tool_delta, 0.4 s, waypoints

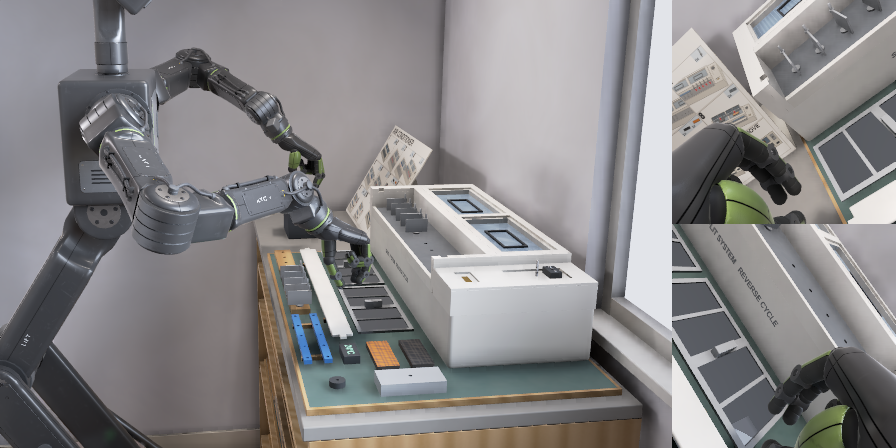R 28 523 1528, 14 99 -4, 83 -10 55, 20, tips 15 30 124, 24 65 125, 6 64 125, -10 40 66, -21 39 60. L -71 457 2035, 0 100 0, -99 0 -15, 11, tips 15 -34 124, 23 -60 125, 6 -60 125, -10 -40 66, -21 -40 59. Base. Camera 639, 0 26 97, 100 -1 0

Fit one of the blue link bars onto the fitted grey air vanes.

R460409544502507546499t500500500i500500500m500500500r500500500l500500500 L500500500500500500499t500499500i500501500m500501500r500500500l500500500 B500500500
